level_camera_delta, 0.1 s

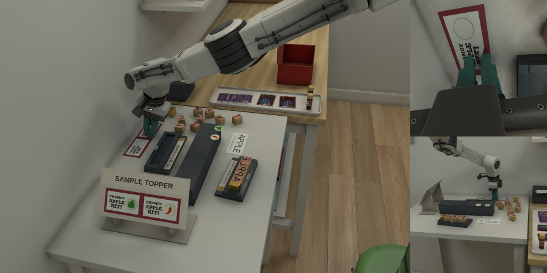R -219 682 959, -25 96 7, 93 26 -27, 12. Base. Camera 700, -3 60 80, 100 6 0

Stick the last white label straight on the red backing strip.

R500486499500500500500 B500500500
